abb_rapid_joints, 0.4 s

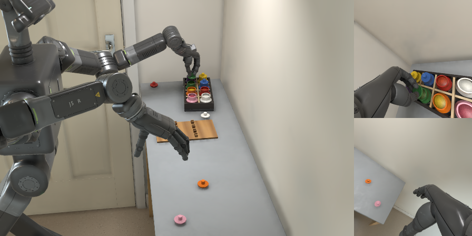R joints 3 119 14 124 99 -58 44, 383 -326 339, 0 0 -100, 100 0 0, 96, tips 15 -12 123, 21 106 124, 4 106 125, -13 107 122, -28 104 102. L joints 42 45 -10 72 23 -80 33, 553 559 113, 0 -1 -100, -75 -66 1, 5, tips 15 -37 125, 24 -56 125, 6 -57 126, -10 -43 56, -22 -42 51. Torso joints 345. Base. Camera 360 -1267 1030, 6 84 -53, 100 -7 -1
T_ROB_R: MoveAbsJ [3.4,118.7,14.5,124.2,98.5,-58.5,44.0], vmax, fine, tool0;
T_ROB_R: g_MoveTo 96.0;
T_ROB_R: Set_thumb [14.9,-12.0,123.1];
T_ROB_R: Set_index [21.1,105.6,124.2];
T_ROB_R: Set_middle [3.9,106.3,125.3];
T_ROB_R: Set_ring [-12.5,106.7,121.6];
T_ROB_R: Set_little [-28.2,104.3,102.2];
T_ROB_L: MoveAbsJ [41.7,45.3,-9.6,71.6,23.2,-80.3,32.6], vmax, fine, tool0;
T_ROB_L: g_MoveTo 5.1;
T_ROB_L: Set_thumb [15.4,-36.7,124.5];
T_ROB_L: Set_index [24.1,-56.4,125.1];
T_ROB_L: Set_middle [6.2,-57.3,125.7];
T_ROB_L: Set_ring [-10.4,-43.2,55.5];
T_ROB_L: Set_little [-21.8,-41.6,50.9];
Set_torso [344.8];
Set_base [0.0,0.0,0.0];

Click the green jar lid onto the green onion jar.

T_ROB_L: MoveAbsJ [39.6,44.3,-10.4,70.8,21.4,-77.9,33.5], vmax, fine, tool0;
T_ROB_L: g_MoveTo 0.0;
T_ROB_L: Set_thumb [16.3,-49.4,120.4];
T_ROB_L: Set_index [22.9,-51.4,123.2];
T_ROB_L: Set_middle [5.5,-49.9,122.3];
T_ROB_L: Set_ring [-10.7,-43.6,55.2];
T_ROB_L: Set_little [-21.4,-41.6,50.9];
Set_base [0.0,-0.1,0.0];
